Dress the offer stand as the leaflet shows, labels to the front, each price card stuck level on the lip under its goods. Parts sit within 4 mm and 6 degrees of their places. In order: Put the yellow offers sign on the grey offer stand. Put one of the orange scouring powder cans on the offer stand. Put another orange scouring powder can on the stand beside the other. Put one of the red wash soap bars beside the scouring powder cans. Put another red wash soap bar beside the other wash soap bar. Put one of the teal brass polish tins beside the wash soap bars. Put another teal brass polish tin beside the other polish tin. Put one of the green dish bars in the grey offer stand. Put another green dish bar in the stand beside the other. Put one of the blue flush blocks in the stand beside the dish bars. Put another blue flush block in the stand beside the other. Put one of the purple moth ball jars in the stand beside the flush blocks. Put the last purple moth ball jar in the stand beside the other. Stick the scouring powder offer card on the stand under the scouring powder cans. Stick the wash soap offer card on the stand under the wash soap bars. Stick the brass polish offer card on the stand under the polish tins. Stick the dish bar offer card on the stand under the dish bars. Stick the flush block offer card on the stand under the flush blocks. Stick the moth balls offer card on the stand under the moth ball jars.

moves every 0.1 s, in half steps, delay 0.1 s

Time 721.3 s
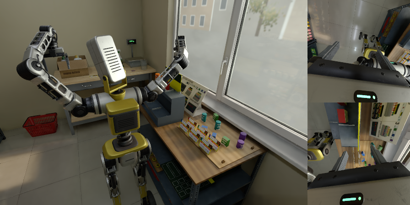C528 R558599586504600495578500563068e545569522 L352575498500600500591500542110e358555435

R599574458495478494500e534528461
R582596464495476494500e540542460
R566610472496476493500e540548463
R557618476496476493500e534546465
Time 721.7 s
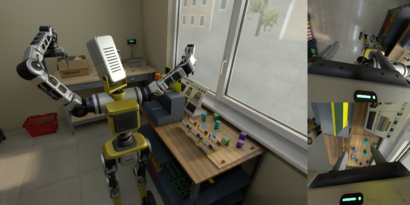C528 R578616577508599493566499575068e553575514 L351575498500600500591500542110e358555435

R554618478497476495500
R554616478497476495500
R553616476497476495500
R551616477497478495500
